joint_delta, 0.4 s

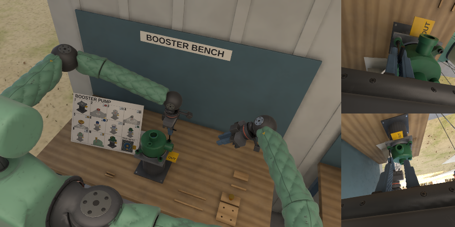R joints 84 86 -87 108 -48 72 -76, 631 -493 1121, 1 71 -71, -100 1 0, 24. L joints 97 3 -108 90 97 -72 -7, 698 -242 998, -1 0 -100, -100 3 1, 6. Torso joints 758. Base. Camera -151 -510 1997, 68 22 -70, 34 -94 4

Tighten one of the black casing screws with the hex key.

L497502502505492501244495 B500500500
